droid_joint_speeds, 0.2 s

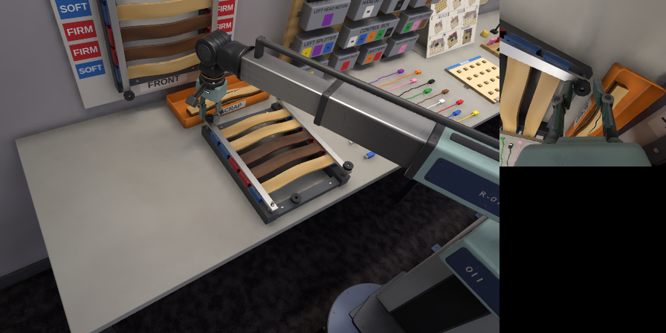R joints 69 86 190 190 0 -86 -100, 356 -779 843, 0 0 -100, 52 -86 0, 36. Torso joints 638. Base. Camera 726 -148 1517, -43 -47 -77, -84 53 14

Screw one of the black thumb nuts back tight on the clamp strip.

[0.00, 0.00, 0.000, 0.000, 0.00, 0.00, 1.84, 1.00, 0.000, 0.000, 0.000, 0.00]
